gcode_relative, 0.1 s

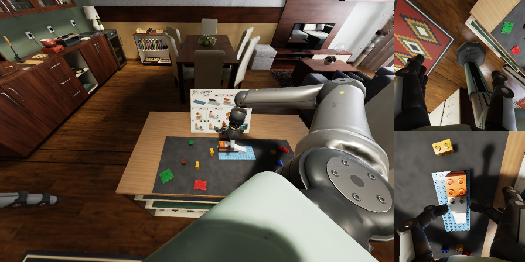R 415 -461 84, 1 2 -100, 84 -54 0, 37, tips 0 -29 129, 23 85 141, 0 26 130, -23 85 141. L 351 249 418, 0 -1 -100, 0 -100 1, 126, tips 0 76 145, 23 -74 147, 0 -74 147, -23 -74 147. Base. Head -33 48. Camera 120 -44 723, 56 -36 -74, -54 -84 0

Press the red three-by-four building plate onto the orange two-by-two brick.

T1 G91 G1 X0.0 Y0.0 Z0.0 A0.0 B0.0 C0.0 S38.2
T1 M100 (index) 0.0 2.9 -2.7
T1 M100 (ring) 0.0 1.3 -0.6
